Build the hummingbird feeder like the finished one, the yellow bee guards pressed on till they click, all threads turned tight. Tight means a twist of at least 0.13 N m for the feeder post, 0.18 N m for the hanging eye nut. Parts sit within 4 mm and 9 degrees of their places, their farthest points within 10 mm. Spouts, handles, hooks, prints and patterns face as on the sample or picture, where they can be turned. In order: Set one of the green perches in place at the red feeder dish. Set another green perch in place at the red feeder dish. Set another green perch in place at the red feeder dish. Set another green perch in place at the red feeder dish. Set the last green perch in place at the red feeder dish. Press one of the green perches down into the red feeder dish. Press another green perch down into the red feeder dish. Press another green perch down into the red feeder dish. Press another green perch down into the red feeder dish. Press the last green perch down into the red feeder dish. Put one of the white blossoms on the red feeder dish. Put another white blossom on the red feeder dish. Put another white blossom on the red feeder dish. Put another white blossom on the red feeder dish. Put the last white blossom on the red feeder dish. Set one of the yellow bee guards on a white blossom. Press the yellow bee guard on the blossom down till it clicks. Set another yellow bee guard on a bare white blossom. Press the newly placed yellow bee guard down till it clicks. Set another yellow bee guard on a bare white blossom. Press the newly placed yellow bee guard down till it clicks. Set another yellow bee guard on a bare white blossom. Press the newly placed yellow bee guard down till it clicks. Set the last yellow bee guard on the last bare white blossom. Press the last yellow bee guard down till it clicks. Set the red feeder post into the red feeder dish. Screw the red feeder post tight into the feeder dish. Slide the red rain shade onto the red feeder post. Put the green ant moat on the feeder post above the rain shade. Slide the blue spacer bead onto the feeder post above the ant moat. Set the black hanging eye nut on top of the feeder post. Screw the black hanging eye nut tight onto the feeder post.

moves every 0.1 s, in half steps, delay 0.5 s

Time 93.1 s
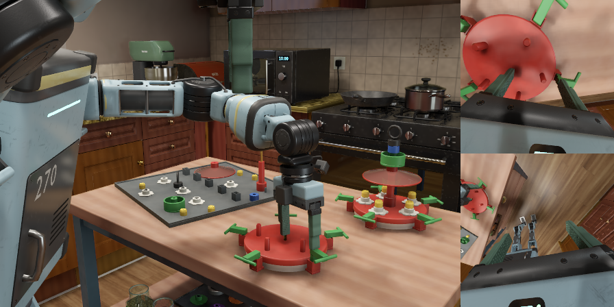C514 R505511386500600500504500400110e459492334 L535602474503600495550494414089e483535532

hold
hold
L499526502503500503500
L499516502
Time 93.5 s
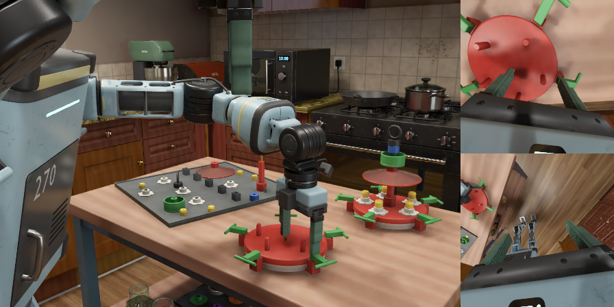C514 R504512386500600500504500400110e459492334 L535603473498600504550505413089e484535526

L499508502
L499500502
L499486502
L498472505e499476506
